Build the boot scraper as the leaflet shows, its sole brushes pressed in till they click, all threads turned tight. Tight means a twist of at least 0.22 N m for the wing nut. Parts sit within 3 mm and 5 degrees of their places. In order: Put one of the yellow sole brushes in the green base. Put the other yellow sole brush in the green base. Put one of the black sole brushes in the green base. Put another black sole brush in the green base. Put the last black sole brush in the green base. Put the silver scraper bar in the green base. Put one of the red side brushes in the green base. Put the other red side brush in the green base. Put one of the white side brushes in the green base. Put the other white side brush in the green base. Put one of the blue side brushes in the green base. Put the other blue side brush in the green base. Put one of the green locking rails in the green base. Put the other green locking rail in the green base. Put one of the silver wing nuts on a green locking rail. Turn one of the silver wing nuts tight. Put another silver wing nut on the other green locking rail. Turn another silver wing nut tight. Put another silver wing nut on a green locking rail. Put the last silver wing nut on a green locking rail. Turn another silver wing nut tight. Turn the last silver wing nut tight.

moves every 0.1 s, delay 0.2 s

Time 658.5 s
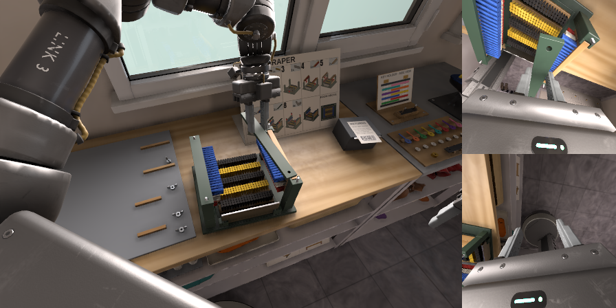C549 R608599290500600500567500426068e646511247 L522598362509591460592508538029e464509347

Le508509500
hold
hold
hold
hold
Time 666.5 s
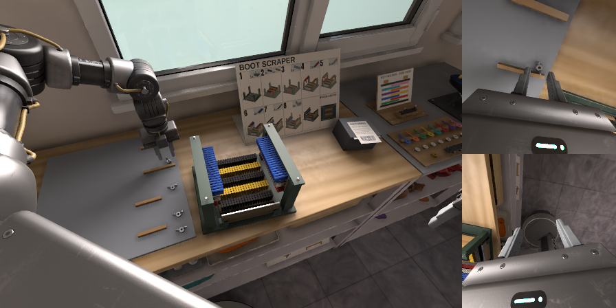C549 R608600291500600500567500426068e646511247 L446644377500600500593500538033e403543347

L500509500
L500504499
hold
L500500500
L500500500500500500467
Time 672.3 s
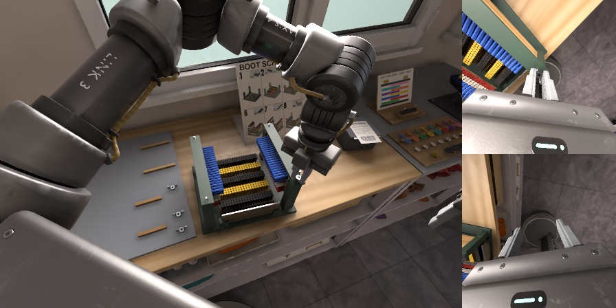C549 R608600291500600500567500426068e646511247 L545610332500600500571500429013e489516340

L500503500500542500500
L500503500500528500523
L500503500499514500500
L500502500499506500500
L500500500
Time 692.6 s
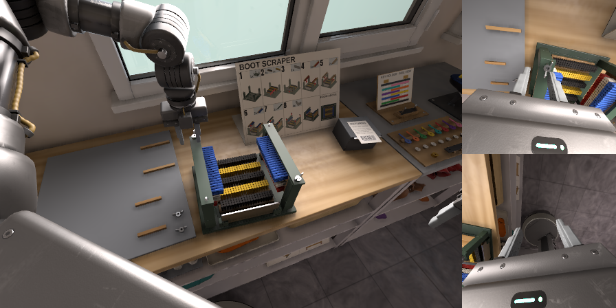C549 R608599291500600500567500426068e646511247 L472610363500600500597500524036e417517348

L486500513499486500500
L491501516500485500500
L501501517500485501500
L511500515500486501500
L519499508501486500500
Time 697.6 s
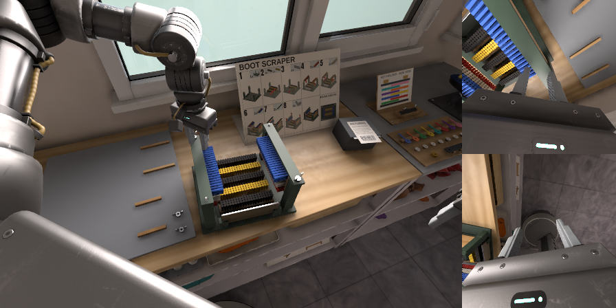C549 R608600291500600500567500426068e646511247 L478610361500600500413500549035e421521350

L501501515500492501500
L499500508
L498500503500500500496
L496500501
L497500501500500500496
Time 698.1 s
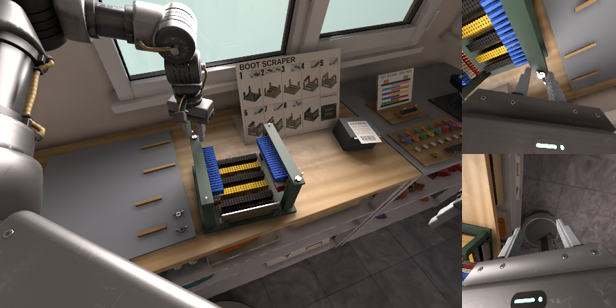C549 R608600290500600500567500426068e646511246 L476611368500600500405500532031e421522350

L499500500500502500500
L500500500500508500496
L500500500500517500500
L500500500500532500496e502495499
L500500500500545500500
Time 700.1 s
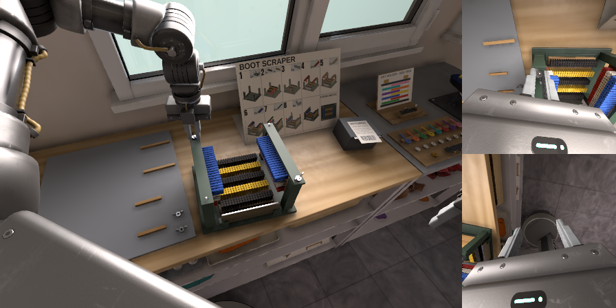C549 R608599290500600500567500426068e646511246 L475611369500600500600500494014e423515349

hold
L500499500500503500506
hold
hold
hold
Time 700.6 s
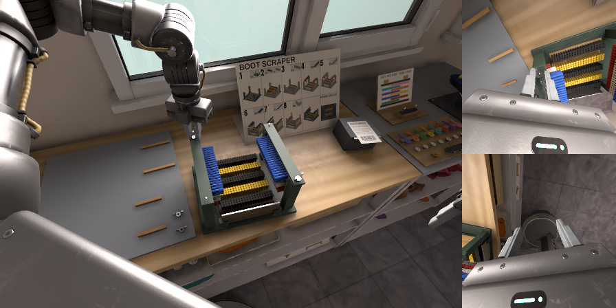C549 R608600290500600500567500426068e646511247 L475611369500600500596500471015e422517349

hold
L500499500500501500527
hold
hold
L500500499500501500500
hold
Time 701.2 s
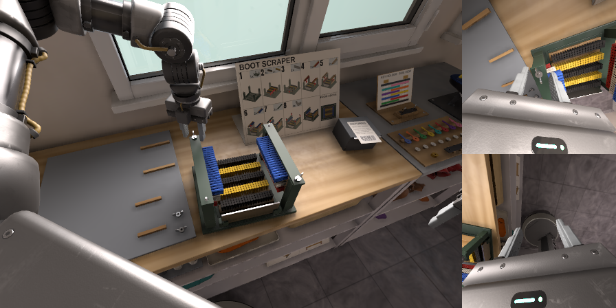C549 R608600290500600500567500426068e646511247 L475611369500600500595500470042e422517349

L500500500
hold
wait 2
L501488499500499500500
L503476497500497500500
L512469490500490500500
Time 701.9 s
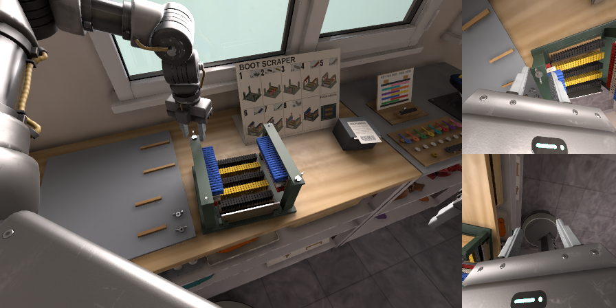C549 R608600290500600500567500426068e646511247 L475610369500600500595500469042e422517349

L523469480500481500500
L533472473500473500500
L539475468500468500500e531480496
L542477466500466500500e537473492
L542477465499465500500e539474490
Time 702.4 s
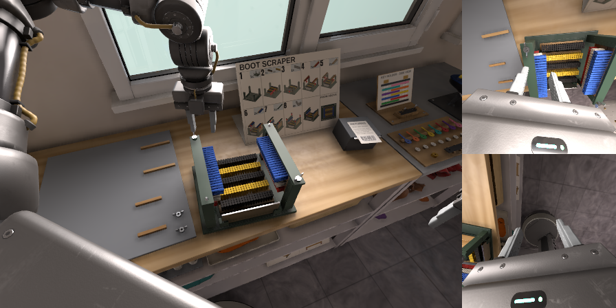C549 R608600291500600500567500426068e646511247 L485595360500600500600500500042e426509347

L539479467499467500500
L535481471499471500500
L525486480500478500500
L516491488500486500500
L507496494500493499500
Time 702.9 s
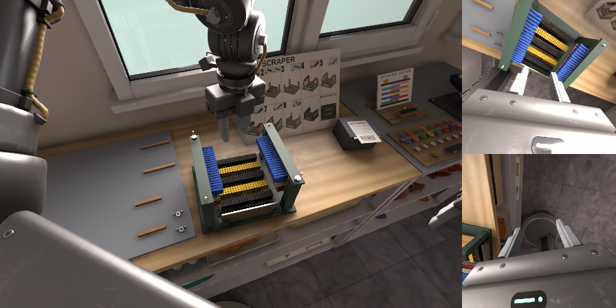C549 R608599291500600500567500426068e646511247 L506584343500600500584500554042e445498343

L501499498
L499500500499500500500
L500500500
hold
hold
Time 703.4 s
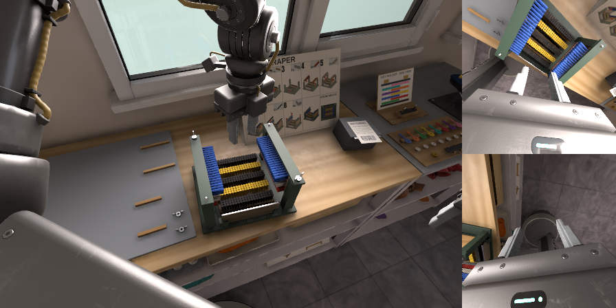C549 R608599290500600500567500426068e646511247 L509582341500600500579500562042e449497342

hold
B500500503
B500500512
B500500526
R499500501 L498500501 B500500539
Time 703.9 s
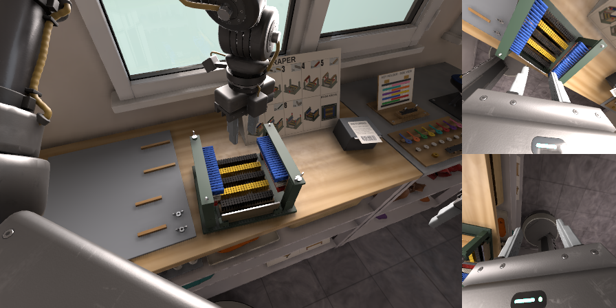C549 R608599291500600500567500426068e646511246 L509582341500600500579500561042e449497343

R498499502 B500500551
B500500561
R498499501 L498500500 B500500568
R499500500 B500500573
B500500575
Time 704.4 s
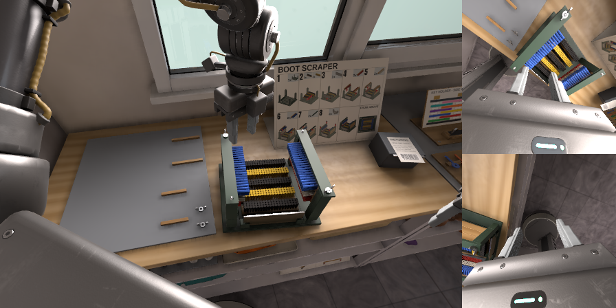C549 R608599291500600500567500426068e646511243 L508583341500600500579500561042e452497343

B500500575
B500500573
B500500568
B500500561
B500500552
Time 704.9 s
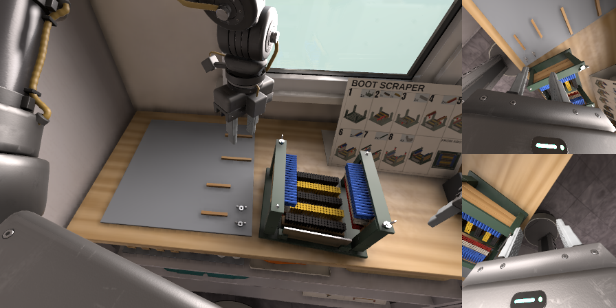C549 R608599291500600500567500426068e646511243 L508583341500600500579500561042e452497343

B500500540
R501500499 B500500528
B500500514
R502500498 L502499499
hold
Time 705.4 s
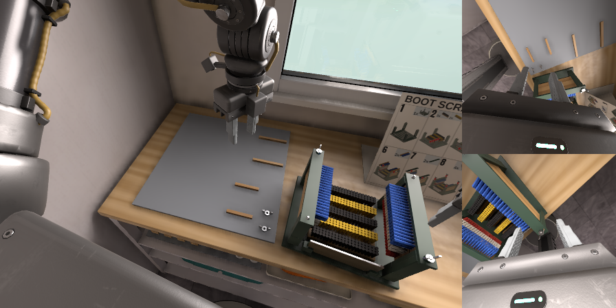C549 R608599291500600500567500426068e646511246 L508583341500600500579500561042e449497342

hold
L500500500
hold
hold
hold
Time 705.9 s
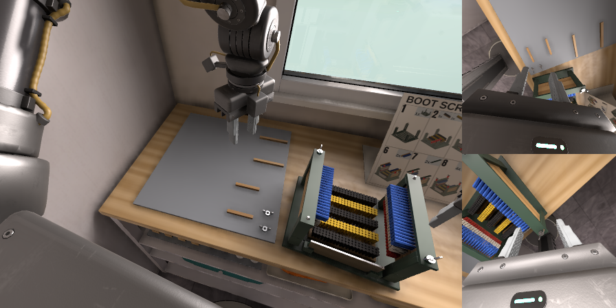C549 R608599291500600500567500426068e646511247 L509582341500600500579500561042e449497342

R499500500500499500465 L500500500
R492500503500494500500 L499500503
R482500508500486500500 L497500507
R467501516500473500500 L494500513e495496498
R453501523500462500500 L491501519e494492495
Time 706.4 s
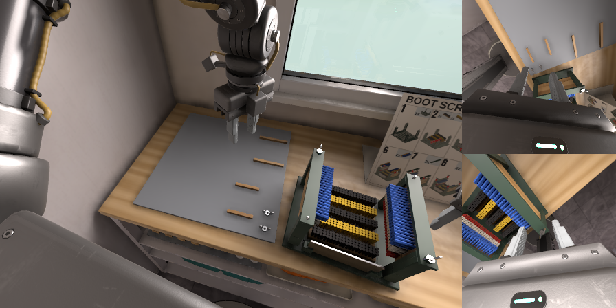C549 R606599292500600500571500430046e645511248 L508582342500600500579500561042e448497343

R445502527500455500500 L488500526e491495497
R442501528500453500500 L486500531
R441502527500452500500 L485500534
R441502527500452500500e450495544 L486500533
R441502527500452501500e448495539 L488500528
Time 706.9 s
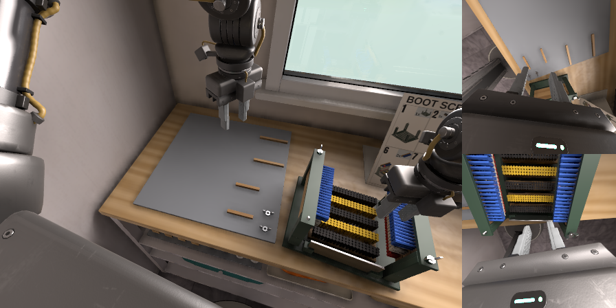C549 R580600304501600500600499496033e630507270 L503582354500600499579501561042e445495341

R442501528500452501500 L490500522
R442502527500452500500 L494500515
R444505526500453500500 L497500509
R450515523500458501500 L499500504
R459527520501465501500
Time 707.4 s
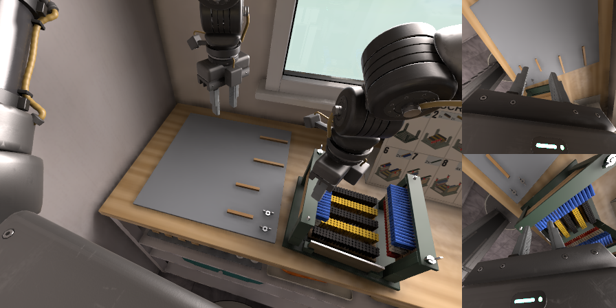C549 R549601318501600499566500575033e602506290 L498583366500600499579500561042e442497343

R470540515501474501500e466524519
R479550510501481500500
R488550506500489500500
R494547503500494500500
R499540502
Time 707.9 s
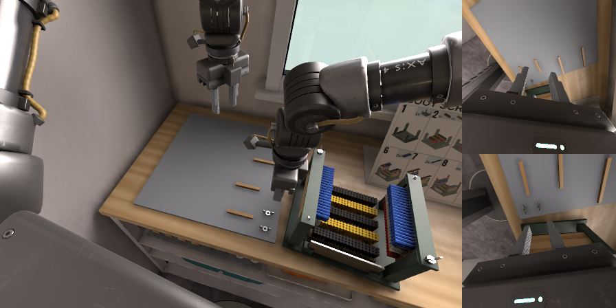C549 R531620326501600500520500598033e579516302 L498583367500600500579500561042e443497343

R501535500
R501524500
R500515499
R500507499
hold
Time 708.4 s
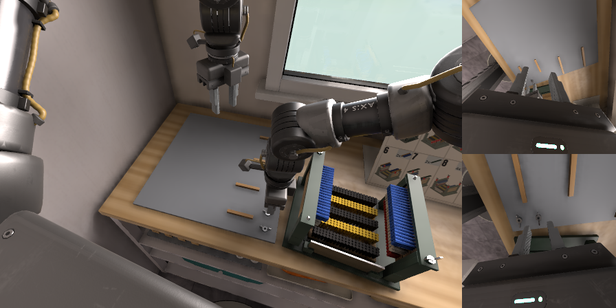C549 R530638327500600499517501598033e575531306 L498583367500600500579500561042e442497343

hold
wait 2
R500502500500502500500
R499505500500505500500
R499511500500508500500
R499516500501510500500
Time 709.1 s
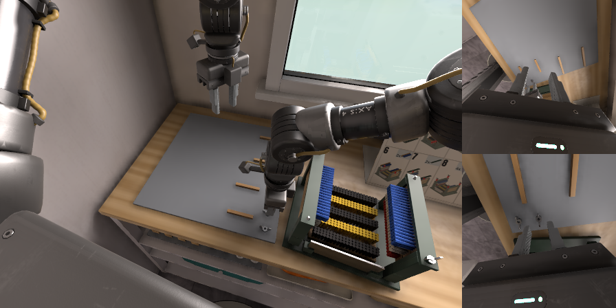C549 R530639327500600500518500598033e575533307 L498583367500600500579500561042e442497343

R500519500501507500500
R500520500
R500515500e503519501
R499510499e503518500
hold
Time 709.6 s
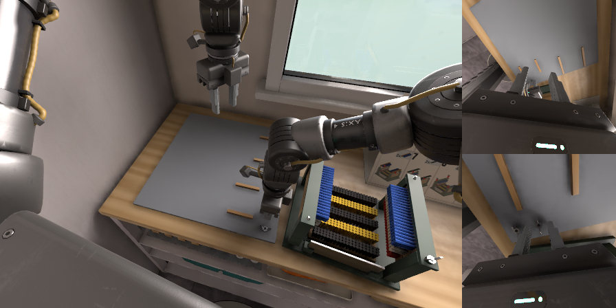C549 R530647327500600500530500595033e575540307 L498583367500600500579500561042e442497343

hold
R500500500
R500500500500500500467
hold
L500500500
hold
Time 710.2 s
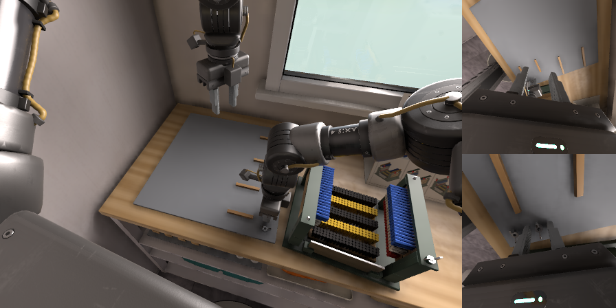C549 R530650327500600500530500595032e576545308 L498583367500600500579500561042e443497343

hold
hold
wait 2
R500493500
R500484500
R500471500
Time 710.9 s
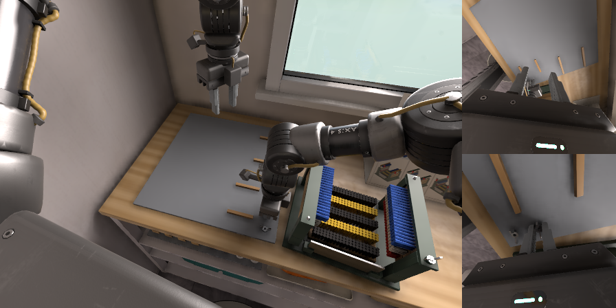C549 R530650327500600500530500595014e576545307 L498583367500600500579500561042e442497343

R501459500 L500500499
R503450500499501500500 L501502497500499500500
R505445500499502500500 L503505493500498500491
R509444500500504500500 L508511486500496500500
R514441501500506500500 L512517479500495500500
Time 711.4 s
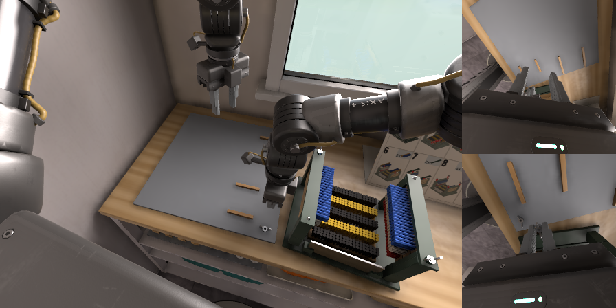C549 R531630327500600500531500595014e579532306 L498584366500600500578500562042e443498343

R521443501500508500500 L516524471500493500500
R528450501499511500500e523465481 L519529466500491500500
R543469502499517500500e533478481 L521532462500490500500e521515507
R557488504500523500500 L522533461500490500500e526516506
R565499504500526500500 L522533462500490500500e529518505
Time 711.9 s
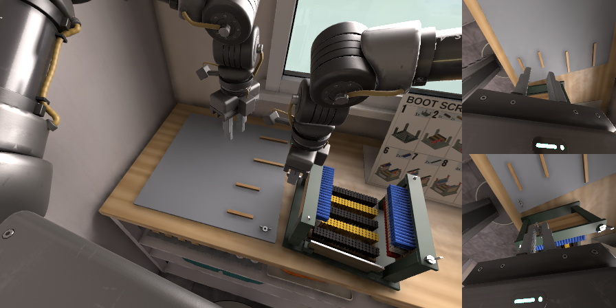C549 R541602328500600500545500589014e589512298 L506595353500600500570500571033e447503346

R567501505500527500500 L522533461500490500500
R565501504500527500500 L522532461500490500500
R565500504500527499500 L521533460500490499500
R564500504500526499500 L520533461500490499500
R565500504500526499500 L519533463500490500500
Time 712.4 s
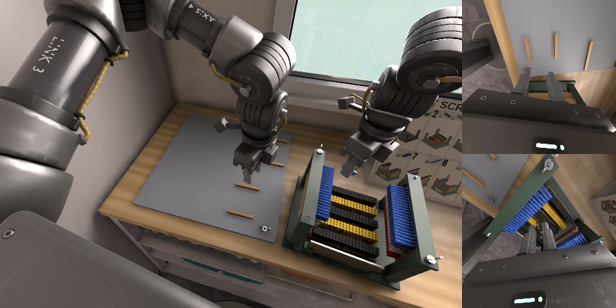C549 R575601330500600500581500558014e612512288 L517613332499600500556500583033e463513348

R566500504500526499500 L517533469500491500500
R563501504500526500500e520504483 L514532476500494500500e529525496
R557503504500524500500 L508531485499496500500e519523497
R547505503500520499500 L503528492
R530511502500512499500 L500523498
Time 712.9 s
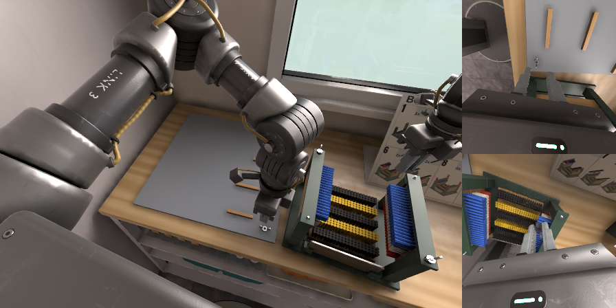C549 R609602332499600499599501514014e627515278 L526630316499600500543500590033e482528347

R513514502500505499500 L499514500
R503510501 L499507500
hold
hold
L500499500
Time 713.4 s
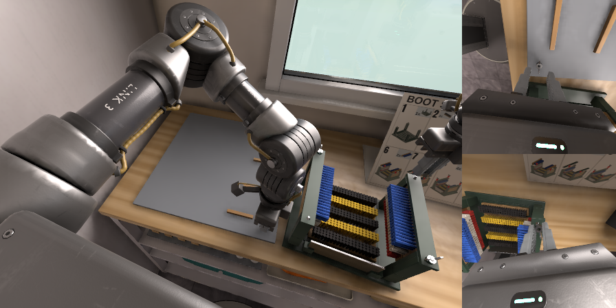C549 R620606333500600499600500499014e630519276 L526639315499600499542501591033e486536346

hold
hold
R499501500 L500502500501497500500
L500505500501494500500
R498503499 L501511500500491500500
R498505500 L501516501500489500500
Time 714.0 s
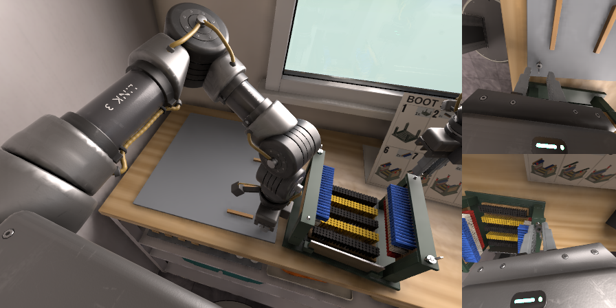C549 R620606333500600499600500499014e630519276 L526639315500600500541500591033e486536346

R499507500 L500520500500492500500
R500506500 L500520500
R500505500 L499516500
R500503500 L500509500
L500504500
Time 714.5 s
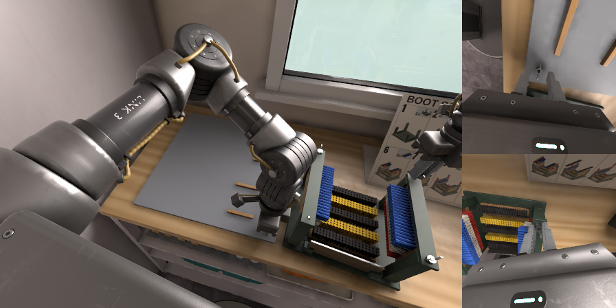C549 R619609333500600499600500499014e631521276 L527647315499600500528500596033e487544346

hold
hold
L500499499500500500467
hold
hold
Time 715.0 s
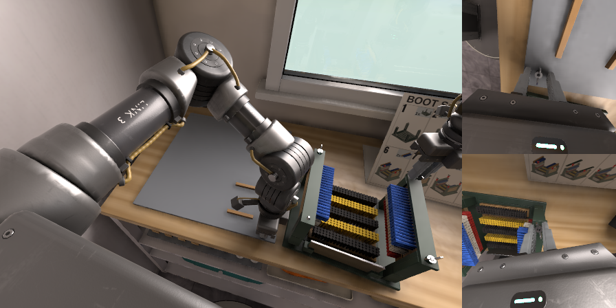C549 R619610333500600499600500499014e631521277 L527650315500600500528500596033e487546346

L500500500
hold
hold
R500502500501502500500
R500503500501506500500
R500503500500518500500
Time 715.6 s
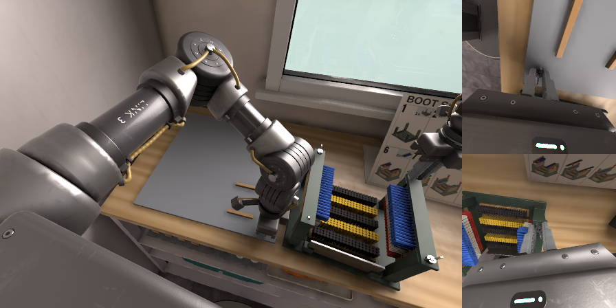C549 R619610333500600499600500499014e631521276 L527650315500600500528500596014e488546346

R500503500500533500500
R500503500500545500500e501502500
R500503500500550500500
R500503500500542500500e500502501
R500503500500528500522e498496500
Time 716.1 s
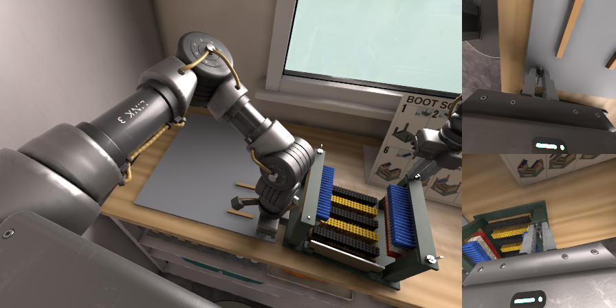C549 R619610333500600500591500458014e632523276 L527650315500600500528500596014e488546347

R500503500500514500500
hold
R500501500
hold
R498497502
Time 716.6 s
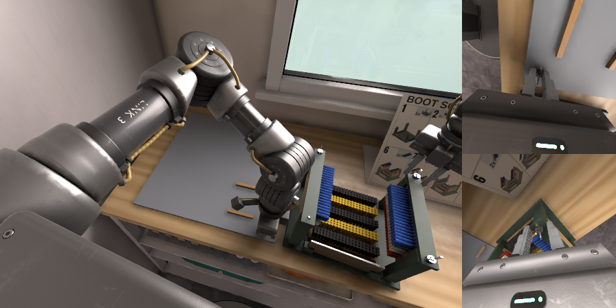C549 R619611333500600500563500423036e631522276 L527650315500600500528500596014e488546346

R495495503
R489496498500495500500
R483499493500489500500
R480500498500486500500
R481500506500486500500
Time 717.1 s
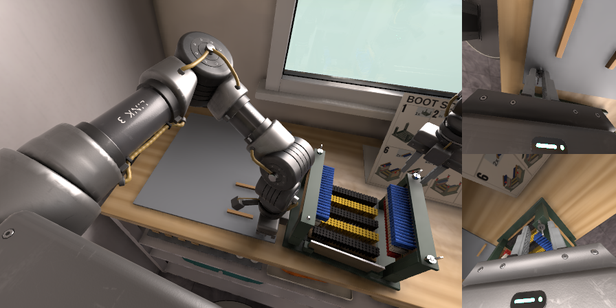C549 R617610333500600500565500424036e631521277 L527650315500600500528500596014e488546346

R488500514500485500500
R496500518500486501500
R503500518500486501500
R508500515500486500500
R515501508500485500500
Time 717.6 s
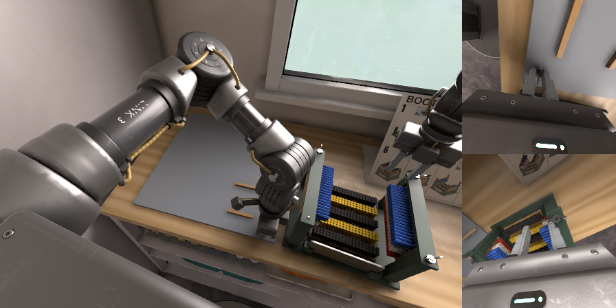C549 R610610337500600500583500444036e626521281 L527650315500600500528500596014e488546347

R518500500501485500500
R517500489501486500500
R512500482500486500500
R506500477500486499500e513491484
R498500477500486500500e512490484
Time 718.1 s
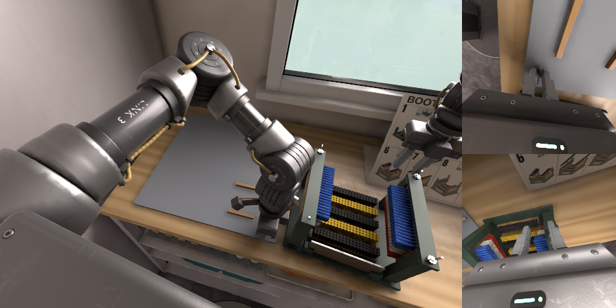C549 R617610339500600500594501467035e626520281 L527650315500600500528500596014e488546346

R491500479500486500500
R485500483500486500500
R481500493500486500500
R481500502499486500500
R484499510499486500500
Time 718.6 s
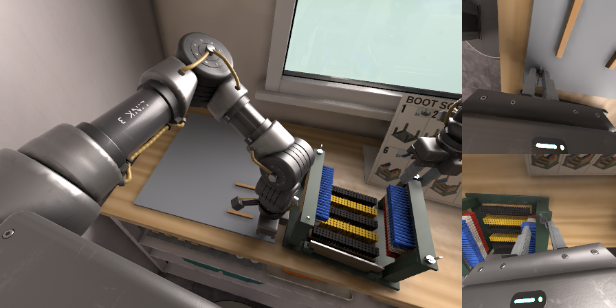C549 R615610329500600501600500493036e631517274 L527650315499600500528500596014e487546347

R491499516500486500500
R499500518500486501500
R505500517500486501500e493508510
R513501512500486500500e499508504
R520500504500486500500
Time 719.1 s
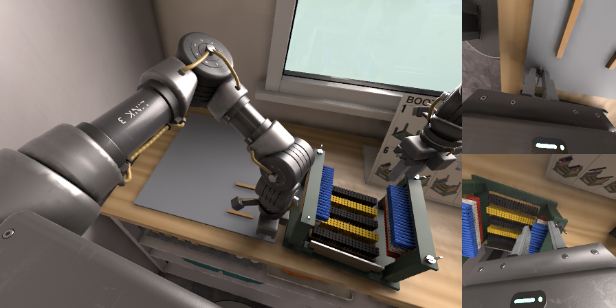C549 R610610334500600500598500518036e626516279 L527650315500600500528500596014e488546346

R520500493500486500500e511501490
R516500484501486500500e518503484
R512501478501486499500e519501481
R510501476500486499500
R500500478499486500500
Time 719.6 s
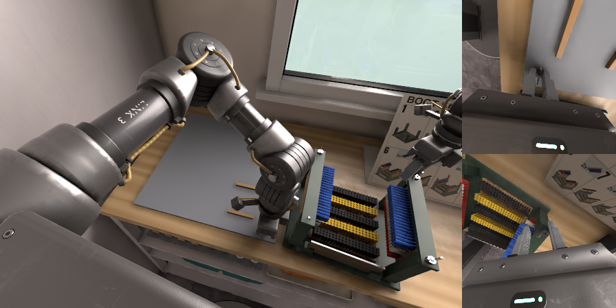C549 R617610334499600500590500543036e629518277 L527650315500600500528500596014e488546346

R489499483499486500500
R483499491500486500500
R481499501500486500500
R482499508500486500500
R486500512500486500500
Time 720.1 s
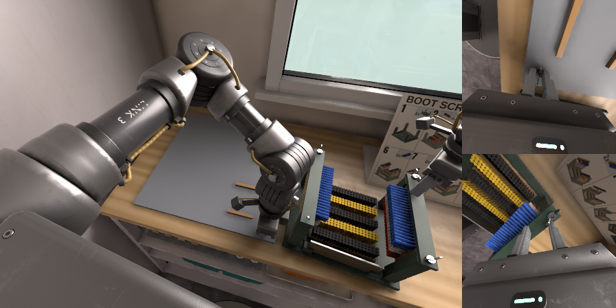C549 R616610325500600500576500565036e634516271 L527650315499600500528500596014e487546346

R494500516500486500500
R502500517500487500500
R504500512500492501500
R503500505500497500500
hold
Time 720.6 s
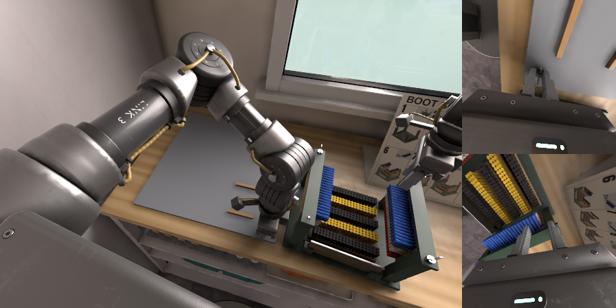C549 R611610331500600500558500582035e629516277 L527650315500600500528500596014e488546346

hold
R509500502500494500500
R518500503500488500500e506507497
R523500500500486500500
R522501493500486500500
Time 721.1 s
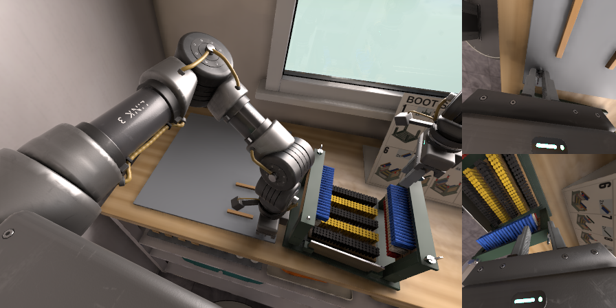C549 R613610332500600500553500585035e628516277 L527650315500600500528500596014e488546347

R519500486500486500500e514501485
R512500481500486500500e517503482
R503500479500486500500e515502483
R494500482500486500500
R487500488500486500500
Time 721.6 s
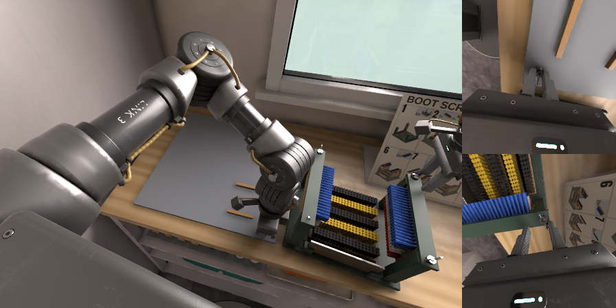C549 R622610328500600500529500596036e634518271 L527650315500600500528500596014e487546346

R483500497500486500500
R482500505499486500500
R482499509499486500500
R490499515500486500500
R500500520500486500500
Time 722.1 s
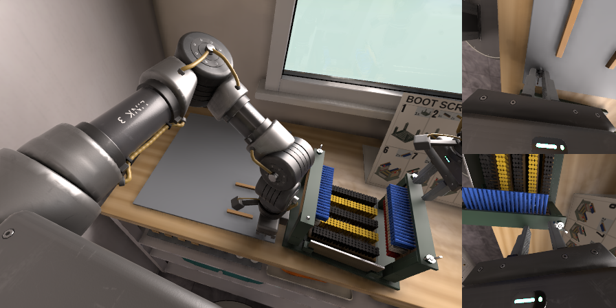C549 R617611324500600500504500600036e635517270 L527650315499600500528500596014e487546347

R511500517500486501500
R517500511501487501496
R514500507501491500500
R507500505500497499496
R501501504500500499496
